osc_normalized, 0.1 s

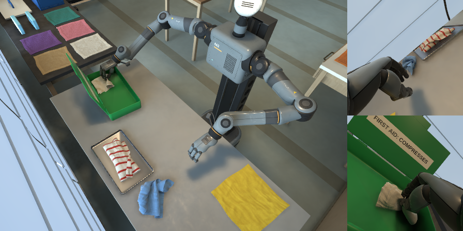R 649 -543 54, 35 -4 -94, 93 -11 35, 0, tips 17 36 123, 24 50 125, 6 48 125, -13 47 121. L 600 291 143, 18 -1 -98, -98 3 -18, 26, tips 17 -26 124, 25 -69 124, 6 -68 124, -14 -68 121. Base. Camera 1023 589 1106, -40 -45 -80, -77 64 3

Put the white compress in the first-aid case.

[-0.008, 0.001, -0.011, 0.002, 0.009, 0.000, 0.99, 0.000, 0.000, 0.000, 0.000, 0.000, 0.000, 0.000, 0.000, 0.000, 0.000, 0.000, 0.000, 0.000, 0.000, 0.000, 0.000, 0.000, 0.000, 0.45, 0.000, 0.000, 0.000, 0.000, 0.000, 0.000, 0.000, 0.000, 0.000, 0.000, 0.000, 0.000, 0.000, 0.000, 0.000]
